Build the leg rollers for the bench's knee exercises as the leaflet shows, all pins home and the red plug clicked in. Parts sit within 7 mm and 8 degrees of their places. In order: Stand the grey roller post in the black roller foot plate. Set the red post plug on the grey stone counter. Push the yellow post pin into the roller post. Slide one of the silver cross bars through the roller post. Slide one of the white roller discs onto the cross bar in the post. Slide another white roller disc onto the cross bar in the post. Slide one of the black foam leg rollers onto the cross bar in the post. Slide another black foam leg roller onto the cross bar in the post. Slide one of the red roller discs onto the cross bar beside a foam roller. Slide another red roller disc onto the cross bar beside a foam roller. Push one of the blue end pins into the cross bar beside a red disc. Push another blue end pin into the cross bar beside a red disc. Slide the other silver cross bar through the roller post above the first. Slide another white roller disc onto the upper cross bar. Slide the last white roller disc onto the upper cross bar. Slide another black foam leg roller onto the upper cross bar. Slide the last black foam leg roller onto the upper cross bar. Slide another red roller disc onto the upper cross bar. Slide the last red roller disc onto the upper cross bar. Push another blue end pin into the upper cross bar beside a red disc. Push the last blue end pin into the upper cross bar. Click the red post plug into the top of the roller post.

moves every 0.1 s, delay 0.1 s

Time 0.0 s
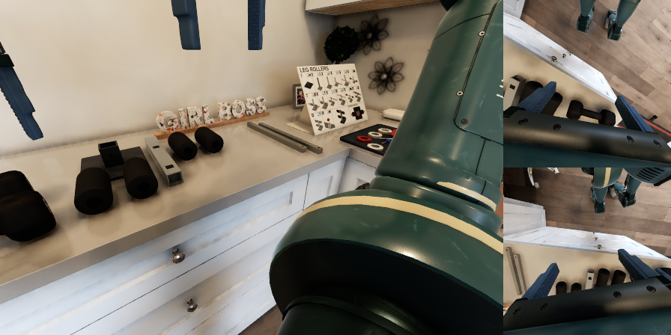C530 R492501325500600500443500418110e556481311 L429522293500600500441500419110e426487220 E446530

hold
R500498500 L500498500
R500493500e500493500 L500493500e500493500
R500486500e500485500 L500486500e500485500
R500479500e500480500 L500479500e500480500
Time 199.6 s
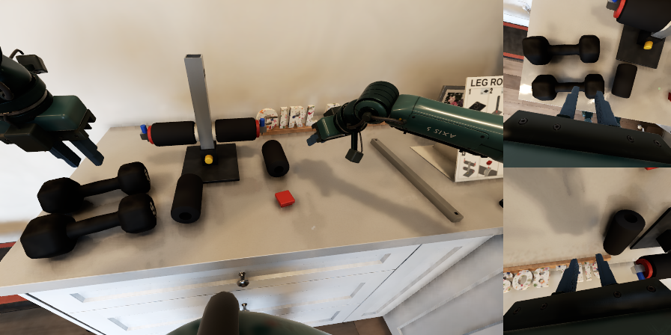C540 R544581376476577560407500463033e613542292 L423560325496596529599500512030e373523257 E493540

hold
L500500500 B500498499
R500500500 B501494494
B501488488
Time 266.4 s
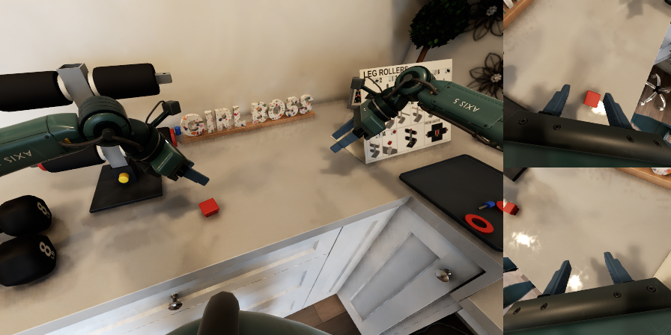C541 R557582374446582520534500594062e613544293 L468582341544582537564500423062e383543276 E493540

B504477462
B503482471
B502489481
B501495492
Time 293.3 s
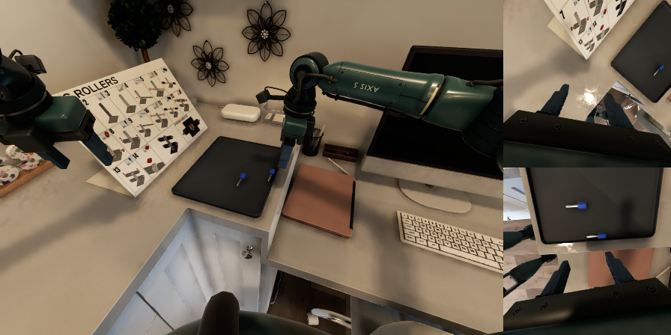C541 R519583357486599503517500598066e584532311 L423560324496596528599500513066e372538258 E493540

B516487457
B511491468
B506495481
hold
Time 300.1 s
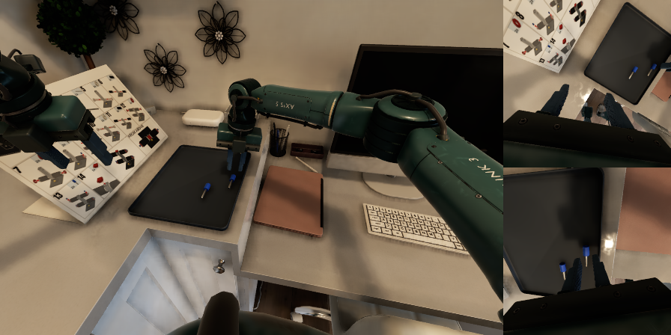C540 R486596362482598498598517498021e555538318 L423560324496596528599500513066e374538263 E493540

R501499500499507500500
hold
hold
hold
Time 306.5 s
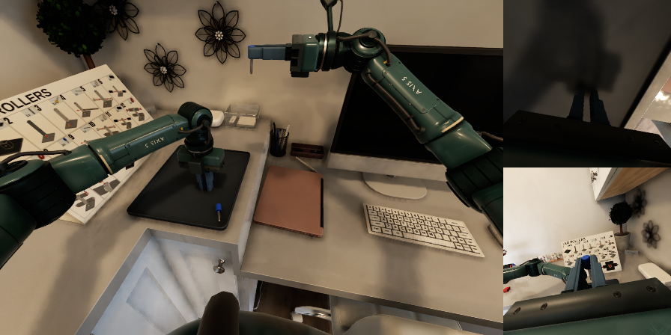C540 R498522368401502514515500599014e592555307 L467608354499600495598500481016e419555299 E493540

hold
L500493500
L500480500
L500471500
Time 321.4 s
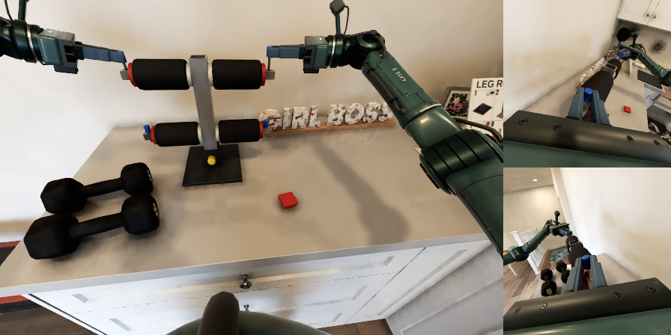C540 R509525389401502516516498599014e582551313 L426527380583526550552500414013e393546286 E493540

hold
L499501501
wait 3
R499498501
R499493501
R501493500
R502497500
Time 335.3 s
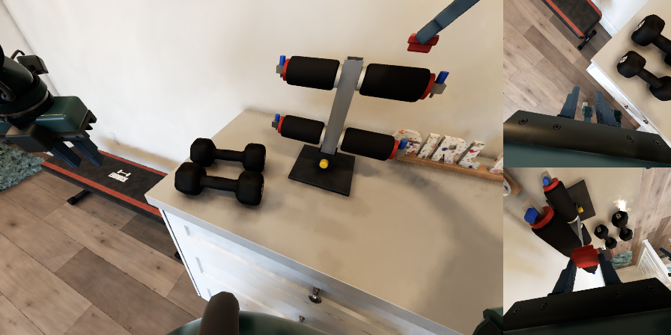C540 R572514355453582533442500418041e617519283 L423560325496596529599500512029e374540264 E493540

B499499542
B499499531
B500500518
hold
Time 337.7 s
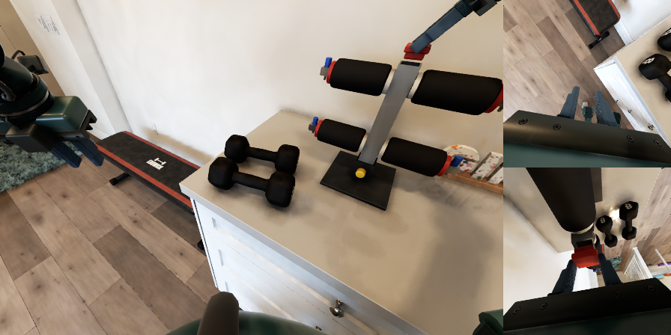C540 R581521369455583534443503418041e612519289 L423560325496596529599500512029e374540264 E493540

R500506500
R500506500501500500500
R501506500
R501505500
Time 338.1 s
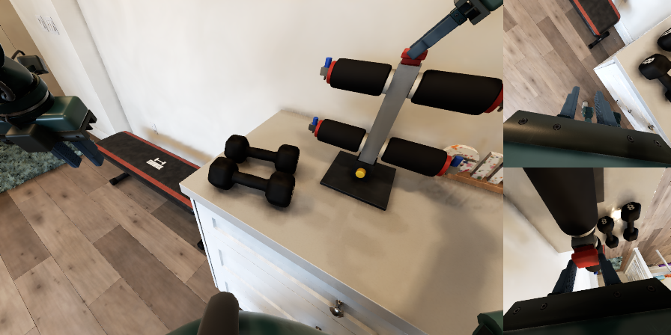C540 R581523369455583535443504418041e613520288 L423560325496596529599500512029e374540264 E493540

R500505500
R500506501
R500506501
hold
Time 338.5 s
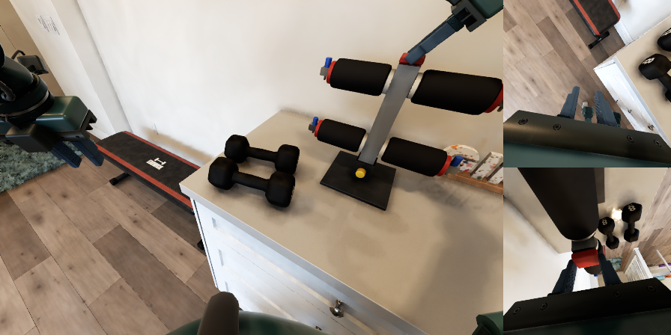C540 R581525369455582535443504418041e614521287 L423560325496596529599500512029e374540264 E493540

R500502500
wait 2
R500505501499500499500
R499507501
R499510502499500498500
R499512502
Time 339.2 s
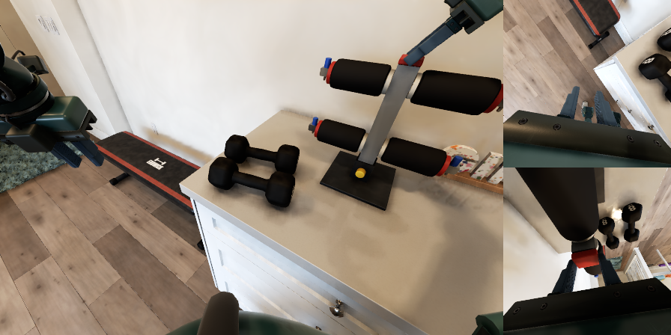C540 R581526369455582535443504418041e614522288 L423560325496596529599500512029e374540264 E493540

hold
hold
R500511503
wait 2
R500508503
R500506502499499499500
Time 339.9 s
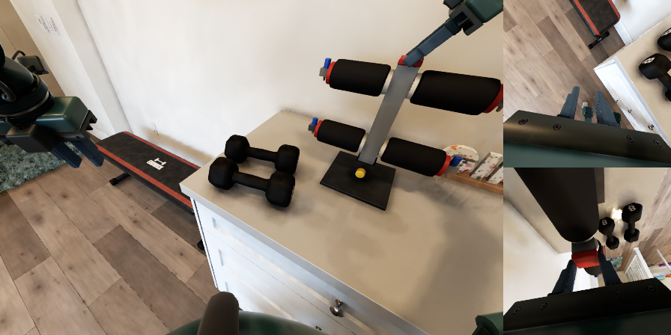C540 R581526369455582535443504418041e615522288 L423560325496596529599500512029e374540264 E493540

hold
hold
hold
R500503501
R501501501
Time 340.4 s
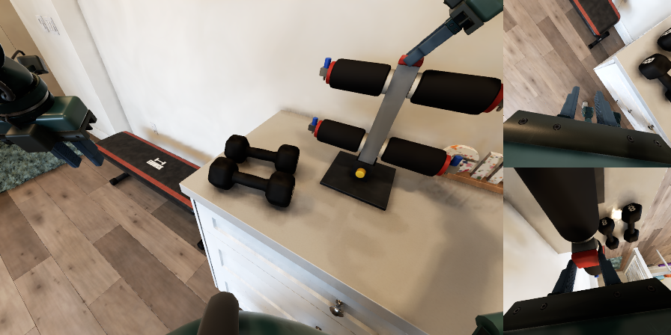C540 R581526369455582534443504418041e614522288 L423560325496596529599500512029e374540264 E493540

R501499500500500499500
R501497499
hold
hold
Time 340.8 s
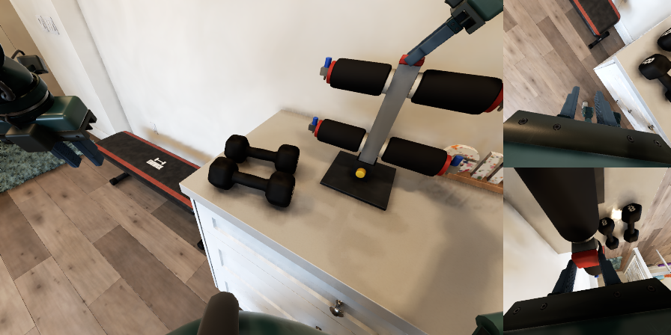C540 R581526369455582534443503418041e614522287 L423560325496596529599500512029e374540264 E493540

R500497500501500500500
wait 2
R500498499
R500499499501501500500
hold
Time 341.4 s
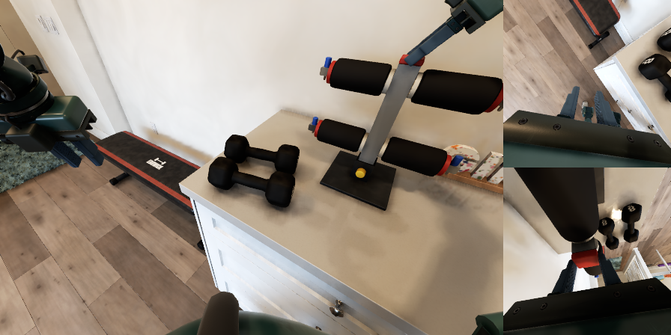C540 R581526369455582534443503418041e614522287 L423560325496596529599500512029e374540264 E493540

hold
hold
R500499500500500500515
hold
hold
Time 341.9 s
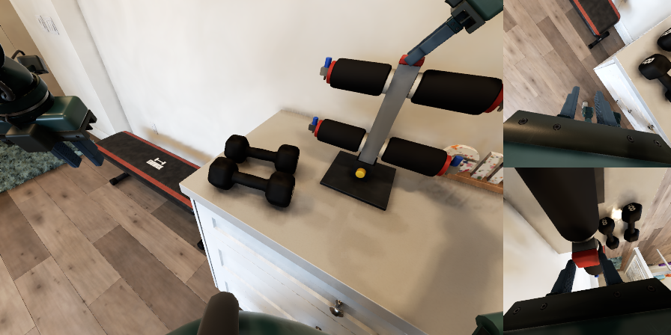C540 R581526369455582534443503418049e614522287 L423560325496596529599500512029e374540264 E493540

hold
R504496498
R508487494
R511479491
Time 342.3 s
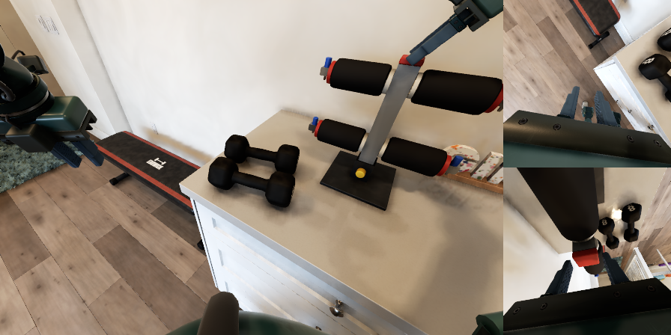C540 R582524368455582535443503418056e614521287 L423560325496596529599500512029e374540264 E493540

R512477489
R515478487500500500504
R518481483
R523485475
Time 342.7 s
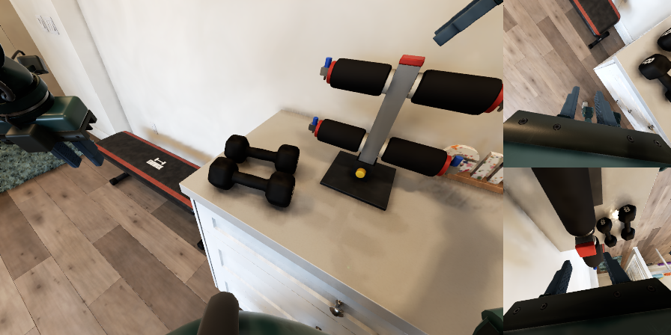C540 R588515363455582535443504418060e614518286 L423560325496596529599500512029e374540264 E493540

R528486466
R531487462
R532488462
R528490467e511500481
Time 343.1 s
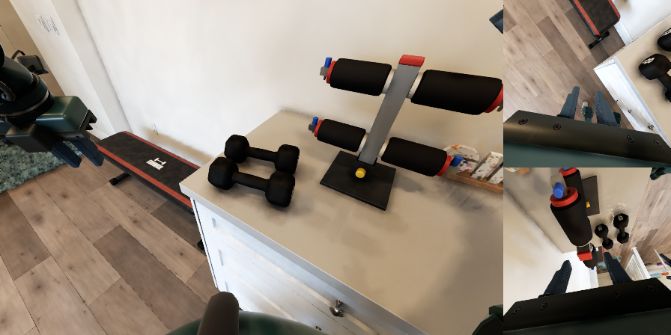C540 R600509349455582535443504418060e619518279 L423560325496596529599500512029e374540264 E493540

R521492475e508496482
R513495484e505494487
R506498493
hold
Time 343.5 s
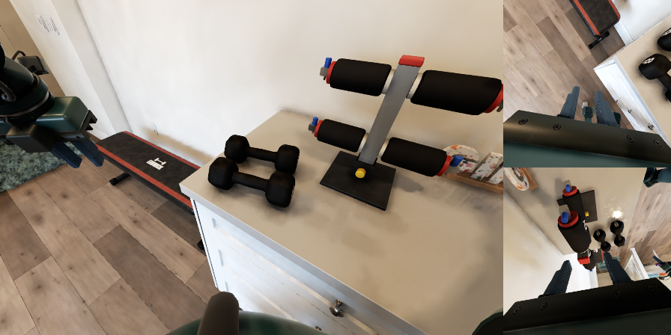C540 R608506340455582535443504418060e623517272 L423561325496596529599500512029e374540264 E493540

hold
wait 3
R499499500
hold
hold
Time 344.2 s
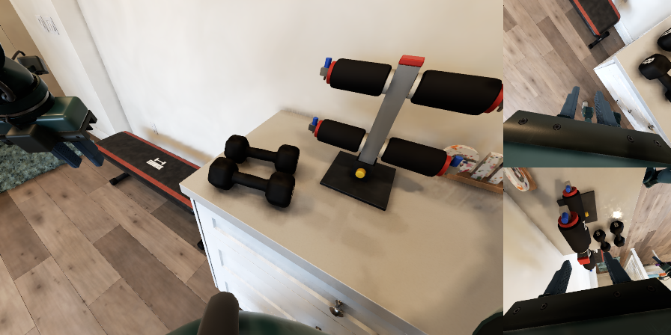C540 R608506340455583535443504418060e623517271 L423561325496596529599500512029e374540264 E493540

hold
hold
hold
hold
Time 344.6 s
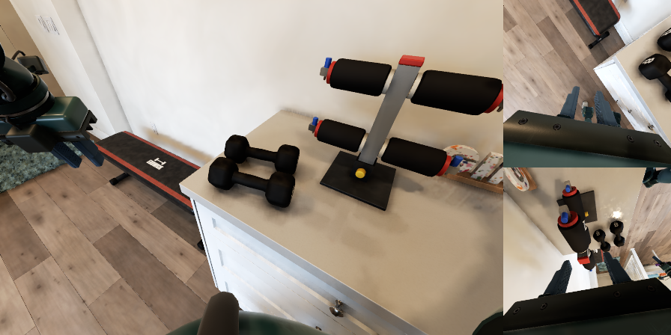C540 R608506340455582535443504418060e623517271 L423561325496596529599500512029e374540264 E493540

hold
hold
hold
hold
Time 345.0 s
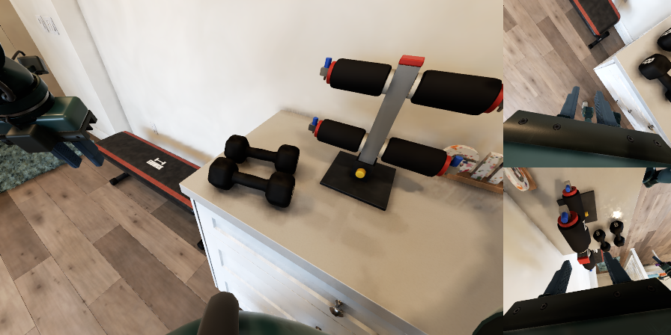C540 R608506340455582535443504418060e623517271 L423561325496596529599500512029e374540264 E493540

done
